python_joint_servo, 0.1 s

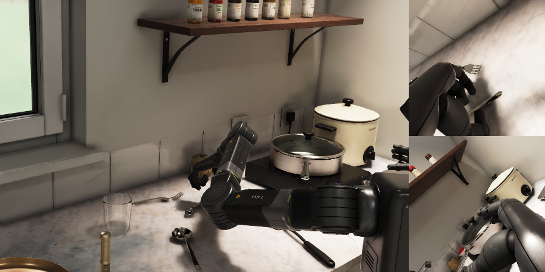R joints 27 18 -23 138 14 -49 100, 460 -28 223, 37 93 3, 91 -37 18, 96, tips 15 -12 123, 21 106 124, 4 106 125, -13 107 122, -28 104 102. L joints 67 47 -38 76 21 -112 67, 552 506 43, -15 5 -99, -32 -95 0, 14, tips 17 -26 107, 17 -68 108, 6 -43 75, -10 -40 66, -22 -39 59. Torso joints 220. Camera -1113 520 740, 96 0 -29, 2 -100 6
right.servo_j([0.479, 0.322, -0.397, 2.416, 0.246, -0.864, 1.744])
right.gripper.move(0.096)
right.move_thumb(0.015, -0.012, 0.123)
right.move_index(0.021, 0.106, 0.124)
right.move_middle(0.004, 0.106, 0.125)
right.move_ring(-0.013, 0.107, 0.122)
right.move_little(-0.028, 0.104, 0.102)
left.servo_j([1.177, 0.824, -0.671, 1.326, 0.373, -1.947, 1.172])
left.gripper.move(0.014)
left.move_thumb(0.017, -0.026, 0.107)
left.move_index(0.017, -0.068, 0.108)
left.move_middle(0.006, -0.043, 0.075)
left.move_ring(-0.010, -0.040, 0.066)
left.move_little(-0.022, -0.039, 0.059)
torso.move(0.220)

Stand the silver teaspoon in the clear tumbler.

right.servo_j([0.479, 0.322, -0.397, 2.417, 0.246, -0.864, 1.745])
left.servo_j([1.180, 0.805, -0.697, 1.288, 0.358, -1.946, 1.150])
left.move_thumb(0.017, -0.027, 0.107)
left.move_middle(0.006, -0.044, 0.074)
left.move_little(-0.021, -0.039, 0.059)
